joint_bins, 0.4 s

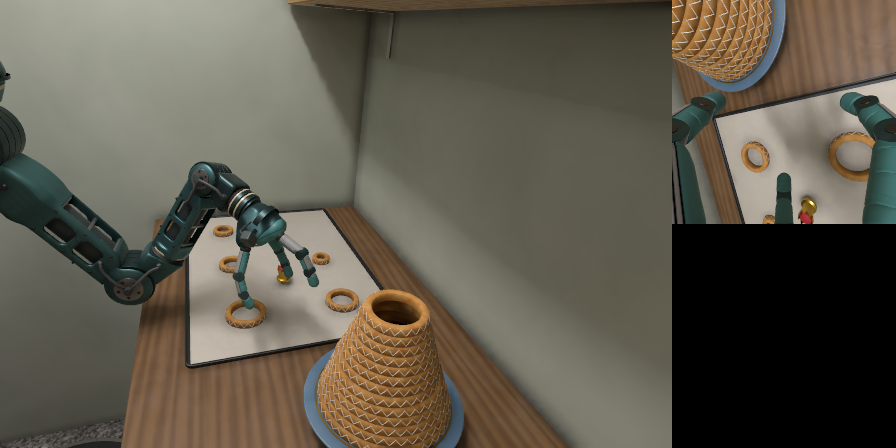R joints 33 29 120 -38 -89 -160, 422 -360 138, 12 -44 -89, -22 86 -46, 128, tips 0 -73 152, 62 36 153, -62 36 153. Torso joints 612. Base. Camera -3 -859 583, 68 60 -43, 68 -73 7

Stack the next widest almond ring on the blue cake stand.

101 99 141 111 118 150 221 128 128 128 128 128 128 128 128 128 128 128 128 128
